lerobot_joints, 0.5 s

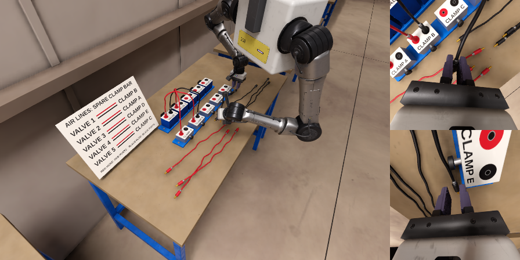R joints -27 64 -83 129 -25 -65 -112, -79 -269 54, 4 3 -100, 48 -88 0, 21. L joints -17 15 -32 125 40 -80 104, 209 10 117, -7 -68 -73, -93 30 -20, 12. Torso joints 552. Base. Camera 716 713 885, -31 -63 -71, -90 44 1
{"right_j1.pos": -26.9, "right_j2.pos": 63.7, "right_j3.pos": -82.6, "right_j4.pos": 129.5, "right_j5.pos": -24.7, "right_j6.pos": -64.9, "right_j7.pos": -111.9, "right_grip.pos": 22, "left_j1.pos": -17.3, "left_j2.pos": 15.1, "left_j3.pos": -32.1, "left_j4.pos": 125.2, "left_j5.pos": 39.9, "left_j6.pos": -80.0, "left_j7.pos": 104.3, "left_grip.pos": 13, "t1.pos": 551.9, "forward.pos": 0.0, "left.pos": 0.0, "turn_left.pos": 0.0}

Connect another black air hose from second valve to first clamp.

{"right_j1.pos": -28.3, "right_j2.pos": 62.7, "right_j3.pos": -83.2, "right_j4.pos": 123.5, "right_j5.pos": -36.9, "right_j6.pos": -58.2, "right_j7.pos": -108.6, "right_grip.pos": 21, "left_j1.pos": -17.3, "left_j2.pos": 15.1, "left_j3.pos": -32.1, "left_j4.pos": 125.2, "left_j5.pos": 39.9, "left_j6.pos": -80.0, "left_j7.pos": 104.3, "left_grip.pos": 0, "t1.pos": 552.0, "forward.pos": -0.1, "left.pos": -0.1, "turn_left.pos": 0.0}
